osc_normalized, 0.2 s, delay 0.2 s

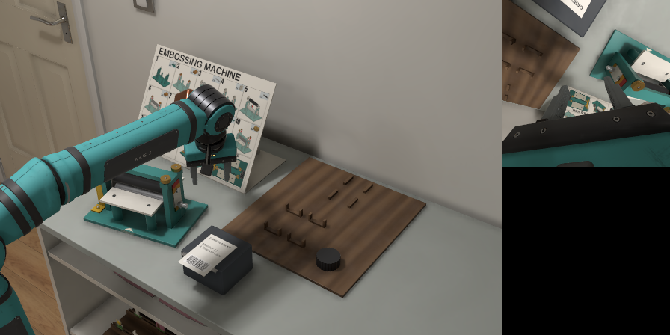R 535 -197 179, 24 14 -96, -47 88 1, 63. Base. Camera -660 -690 1117, 77 26 -58, 29 -96 -3

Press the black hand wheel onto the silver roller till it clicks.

[-0.032, -0.253, -0.063, 0.034, -0.133, -0.180, -0.14, 0.000, 0.000, 0.000]
